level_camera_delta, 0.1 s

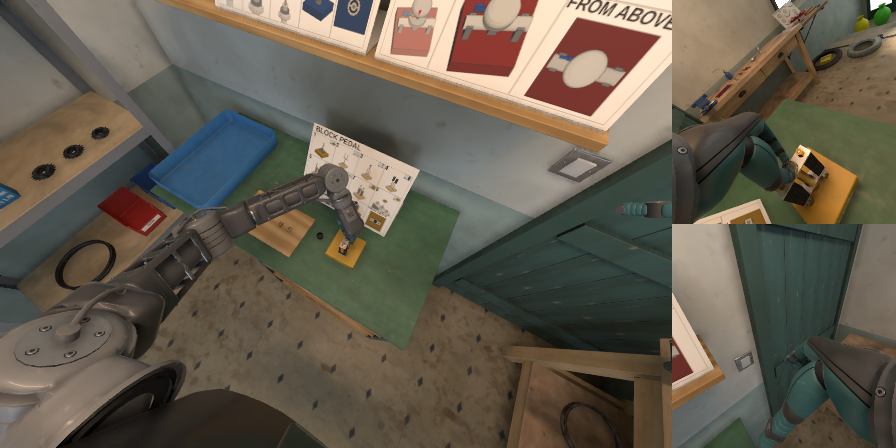R 415 234 134, 0 82 57, 100 0 -1, 96, tips 15 -12 123, 21 106 124, 4 106 125, -13 107 122. L 39 701 300, 1 100 1, -57 0 82, 2, tips 16 -34 124, 16 -59 124, 7 -44 64, -10 -42 57. Base. Head 31 64. Camera 846, 0 90 44, 100 0 0

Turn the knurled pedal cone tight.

R500500500500500500500 L501499500500557501498t499491497i501507498m500499499r500500500 B500500500
